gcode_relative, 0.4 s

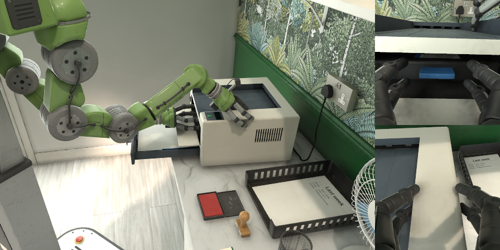R 577 -481 212, 48 -58 -66, -77 -64 0, 54, tips 19 -35 146, 18 36 147, -18 42 147, -18 -43 146. L 590 -259 127, 64 -77 -3, -77 -64 0, 92, tips 18 54 147, 18 -54 147, -18 -54 147, -18 54 147. Camera -368 -858 791, 70 47 -53, 56 -83 0

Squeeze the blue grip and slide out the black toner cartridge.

T1 G91 G1 X0.0 Y0.0 Z0.0 A0.0 B0.0 C0.0 S39.6
T2 G91 G1 X13.1 Y-15.4 Z-0.4 A0.0 B0.0 C0.0 S92.1
